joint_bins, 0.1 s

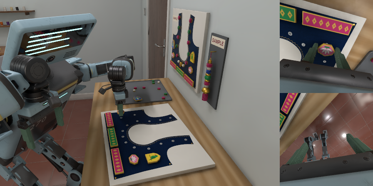R joints 151 52 -76 125 -56 107 -99, 357 -213 219, 0 0 -100, 0 -100 0, 110. L joints 126 54 -79 133 -81 98 114, 391 213 65, 0 0 -100, -57 82 0, 48. Torso joints 278. Base. Camera 811 -576 590, -33 84 -43, 93 36 -1

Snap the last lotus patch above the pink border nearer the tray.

128 128 128 128 128 128 128 255 126 129 125 129 124 125 128 89 129 128 128 128
